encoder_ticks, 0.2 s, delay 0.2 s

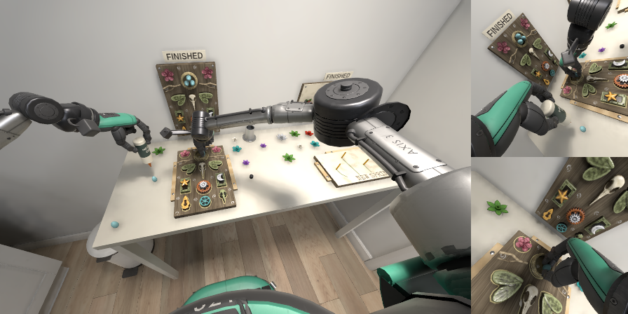R joints 94 14 -110 77 57 -58 79, 592 14 46, -2 1 -100, 100 0 -2, 9, tips 15 34 125, 24 56 126, 6 60 126, -10 41 61, -21 40 55. L joints 58 58 -48 103 78 -60 -5, 542 197 162, 9 -7 -99, -75 65 -11, 28, tips 15 -25 124, 24 -68 125, 6 -68 125, -10 -43 55, -22 -42 51. Torso joints 302. Base. Head -12 42. Camera 112 -17 498, 68 -15 -72, -21 -98 1
3113,2203,795,2920,2693,1392,2951,9,15,34,125,24,56,126,6,60,126,-10,41,61,-21,40,55,2705,2712,1497,3224,2930,1368,1995,28,15,-25,124,24,-68,125,6,-68,125,-10,-43,55,-22,-42,51,302,0,0,2048,1911,2528

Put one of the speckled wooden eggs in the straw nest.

3113,2203,795,2920,2693,1392,2952,17,15,30,125,24,60,126,6,64,126,-10,40,62,-21,40,56,2705,2712,1498,3225,2930,1368,1995,13,15,-34,122,22,-63,124,6,-65,124,-10,-43,55,-21,-41,52,302,0,0,2048,1911,2526
